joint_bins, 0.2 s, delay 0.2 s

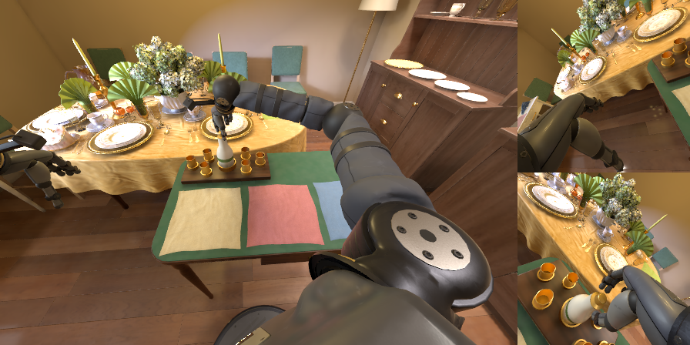R joints 87 49 -78 91 -125 78 -124, 654 -291 997, 4 -2 -100, 97 -24 4, 42, tips 15 18 124, 24 75 125, 7 75 125, -10 40 66, -21 40 59. L joints -55 147 51 90 96 -43 41, 641 160 1023, 0 0 -100, -97 26 0, 96, tips 15 12 123, 21 -106 124, 4 -106 125, -13 -107 122, -28 -104 102. Torso joints 643. Base. Head -38 45. Camera 114 -50 1357, 56 -43 -71, -61 -79 0

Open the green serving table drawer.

133 127 130 126 132 133 125 112 128 128 128 128 128 128 128 128 128 128 128 128 128 128 128 128 128 128 128 128 128 128 255 128 128 128 128 128 128 128 128 128 128 128 128 128 128 128 128 128 128 128 128 128
